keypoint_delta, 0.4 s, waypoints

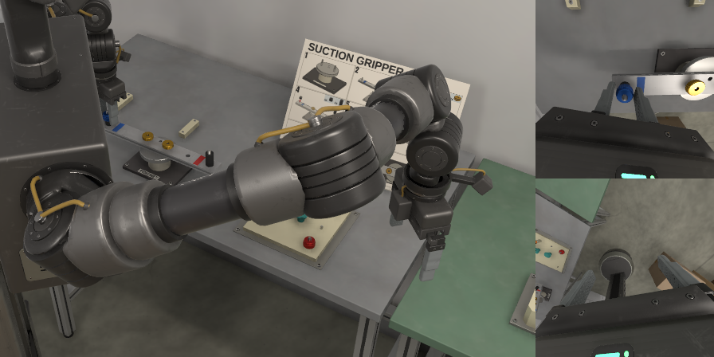R 256 893 847, 0 100 0, 26 0 -97, 110. L -359 1211 1568, 0 100 0, 72 0 -69, 34. Base. Camera 1311, 2 67 74, 100 -3 0

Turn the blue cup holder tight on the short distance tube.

R500500500500499500500499500 L500500499481500531520500469 B500500500
